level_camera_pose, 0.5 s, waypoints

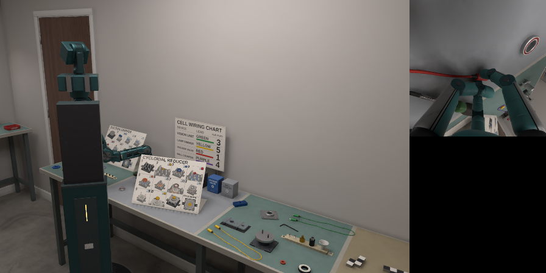R -421 931 2057, -47 88 5, -87 -47 10, 16, tips 0 22 124, 12 7 154, -12 7 154. Base. Camera 1805, 1 28 96, 100 -3 0
R395733764453588505413453510016t500500500i500500500m500500500 B500500500

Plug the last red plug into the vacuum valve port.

R395733764453588505412453510031t500500499i510506499m491505498
